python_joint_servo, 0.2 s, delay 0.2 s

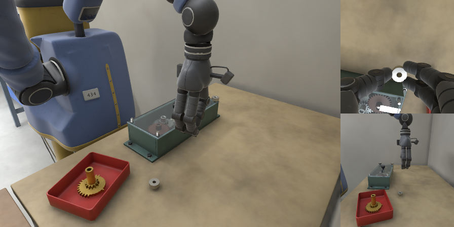R joints 149 17 -131 105 -58 49 -110, 695 -69 963, 0 -1 -100, 18 -98 1, 17, tips 0 -20 176, 15 19 178, -15 21 178. Torso joints 353. Base. Camera 1000 -501 1283, -58 65 -48, 74 67 0
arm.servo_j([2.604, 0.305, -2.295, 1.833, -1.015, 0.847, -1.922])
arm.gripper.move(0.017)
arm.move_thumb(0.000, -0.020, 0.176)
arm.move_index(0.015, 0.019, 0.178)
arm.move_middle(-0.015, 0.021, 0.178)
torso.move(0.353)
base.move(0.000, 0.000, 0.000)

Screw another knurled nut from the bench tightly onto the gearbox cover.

arm.servo_j([2.618, 0.430, -2.169, 2.006, -1.111, 0.800, -2.595])
arm.gripper.move(0.002)
arm.move_thumb(0.000, -0.010, 0.172)
arm.move_index(0.015, 0.011, 0.175)
arm.move_middle(-0.015, 0.013, 0.175)
